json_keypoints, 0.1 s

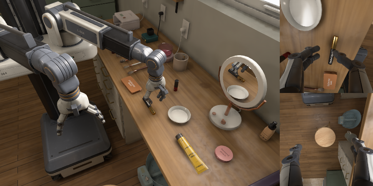R 615 106 958, 0 0 -100, 0 100 0, 126, tips 0 -75 146, 12 74 147, -12 74 147. L 502 463 826, -6 6 -100, 8 -99 -7, 33, tips 0 26 145, 12 -25 147, -12 -25 146. Camera 1086 130 1510, -66 29 -69, 41 91 -2
{"right": {"points": [615.6, 106.4, 1077.8, 615.4, 33.2, 957.9, 615.5, 179.3, 957.6], "thumb": [0.0, -74.9, 145.6], "index": [11.5, 73.6, 146.7], "middle": [-11.5, 73.6, 146.7]}, "left": {"points": [509.9, 455.3, 946.0, 504.6, 436.4, 824.6, 500.3, 489.4, 828.2], "thumb": [0.0, 25.6, 145.4], "index": [11.5, -24.8, 146.6], "middle": [-11.5, -24.9, 146.4]}}

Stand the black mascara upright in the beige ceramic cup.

{"right": {"points": [615.4, 106.4, 1077.8, 615.2, 33.3, 957.9, 615.3, 179.4, 957.8]}, "left": {"points": [540.0, 439.4, 931.0, 519.5, 418.0, 811.7, 518.4, 471.4, 814.3], "thumb": [0.0, 25.7, 145.4], "middle": [-11.5, -25.0, 146.3]}}
